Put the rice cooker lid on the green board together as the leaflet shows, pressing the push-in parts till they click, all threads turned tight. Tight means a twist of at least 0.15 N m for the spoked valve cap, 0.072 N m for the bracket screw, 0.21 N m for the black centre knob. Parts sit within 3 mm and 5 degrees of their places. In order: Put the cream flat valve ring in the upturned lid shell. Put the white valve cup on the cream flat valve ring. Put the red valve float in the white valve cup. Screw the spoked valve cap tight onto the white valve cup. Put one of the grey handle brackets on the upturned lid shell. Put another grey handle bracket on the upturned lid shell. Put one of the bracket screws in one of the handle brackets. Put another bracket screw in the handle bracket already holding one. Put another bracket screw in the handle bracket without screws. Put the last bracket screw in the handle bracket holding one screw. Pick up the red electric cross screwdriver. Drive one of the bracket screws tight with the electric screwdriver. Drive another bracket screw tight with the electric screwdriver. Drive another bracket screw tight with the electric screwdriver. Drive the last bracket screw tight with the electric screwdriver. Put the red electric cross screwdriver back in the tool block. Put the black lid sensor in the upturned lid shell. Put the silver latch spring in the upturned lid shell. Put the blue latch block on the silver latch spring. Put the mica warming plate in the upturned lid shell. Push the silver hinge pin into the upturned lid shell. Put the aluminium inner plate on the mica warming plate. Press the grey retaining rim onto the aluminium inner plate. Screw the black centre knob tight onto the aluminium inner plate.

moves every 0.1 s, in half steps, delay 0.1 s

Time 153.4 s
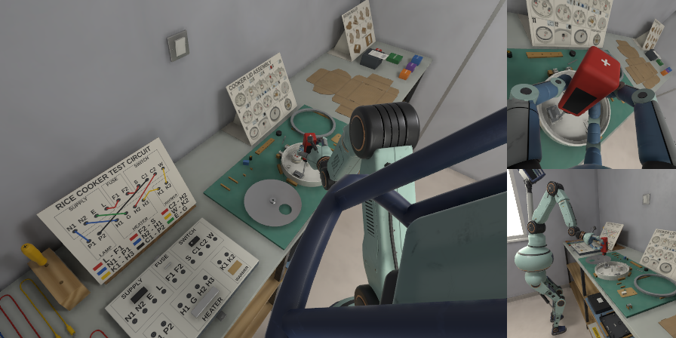C548 R560690447490538592599498511036t500462647i515514643m486513643e563587352

R497498495
R497500495
R497500495
R497500495
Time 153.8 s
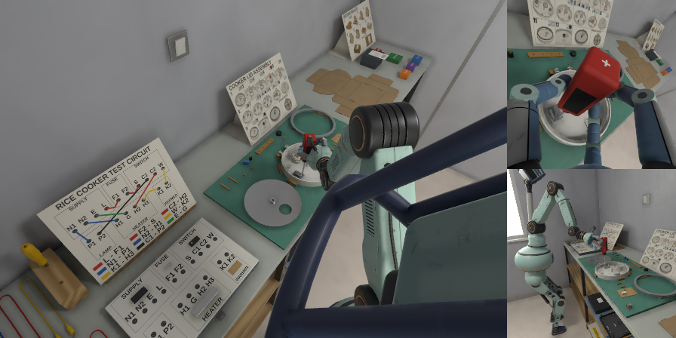C548 R559690446490538592599498511036t500462647i514514643m485513643e563587352

R495498496
R496498497
R496500497
R497500499
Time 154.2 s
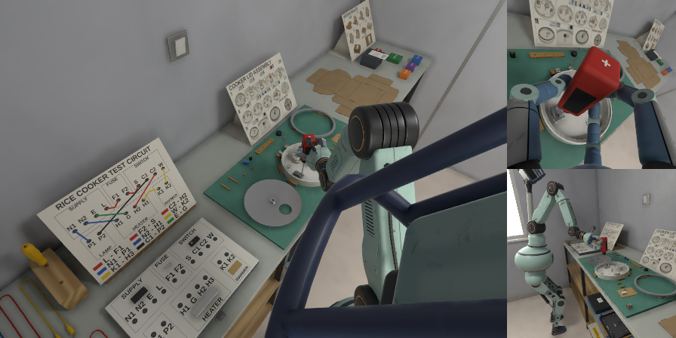C548 R558690446490537592599498511036t500462647i514514643m485513643e562587352

hold
hold
Rt500527491i506484498m494485499
hold
